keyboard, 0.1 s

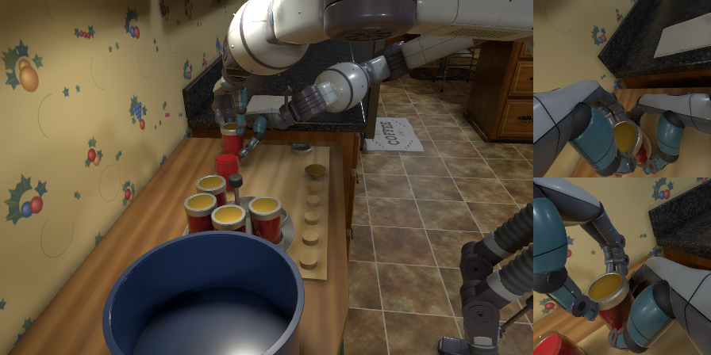R -109 484 1025, -60 60 -53, -65 1 76, 58, tips 21 20 153, 29 98 155, 5 98 155. L -114 412 1024, -2 100 -1, 56 0 -83, 59, tips 21 -17 153, 34 -96 155, 9 -97 154. Base. Camera 551, -2 50 87, 100 4 0

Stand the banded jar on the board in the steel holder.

R> x15 L> e6 x15
